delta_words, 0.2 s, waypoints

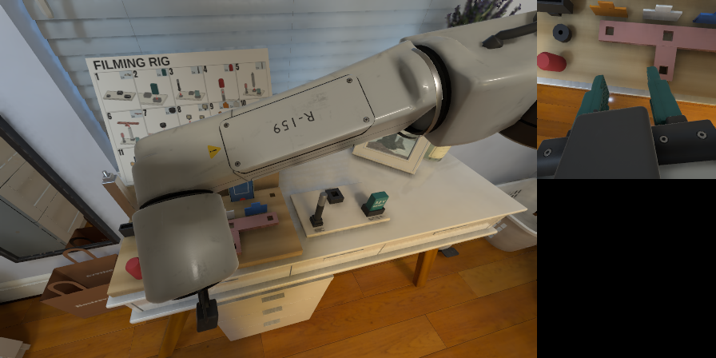R -129 355 196, -26 84 48, 88 0 48, 47. Base. Head 4 44. Camera 1253, 0 70 72, 100 0 0

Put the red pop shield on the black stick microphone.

R left 51 down 7 near 15 ccw 3 E500500
